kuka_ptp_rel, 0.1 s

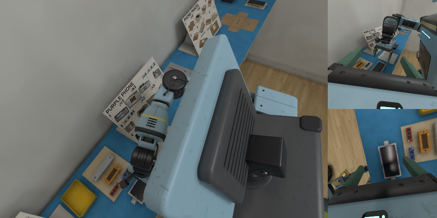R joints 119 4 -96 100 -90 62 17, 399 136 1001, 7 37 -93, 98 -18 0, 110. L joints 27 48 40 123 -50 86 -42, 340 329 1188, 29 -94 -16, -95 -26 -16, 110. Torso joints 449. Base. Camera 218 132 1760, 26 -43 -87, -92 -37 -10

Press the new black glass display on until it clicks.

END
